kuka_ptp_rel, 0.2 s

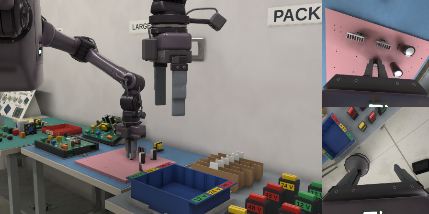R joints -3 126 -1 114 -70 31 120, 389 -424 322, 0 0 -100, 0 -100 0, 110. L joints 71 53 -102 97 -64 -14 -4, 429 257 20, 0 0 -100, 69 -72 0, 12. Torso joints 807. Base. Camera 230 -999 409, 24 96 -16, 97 -24 0

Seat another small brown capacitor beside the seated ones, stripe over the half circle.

R: PTP_REL {A1 -0.07, A2 0.01, A3 0.04, A4 -0.04, A5 0.02, A6 0.01, A7 0.00}
L: PTP_REL {A1 0.06, A2 0.02, A3 0.04, A4 0.05, A5 -0.10, A6 0.03, A7 0.04}
L: GRIP(7.7)
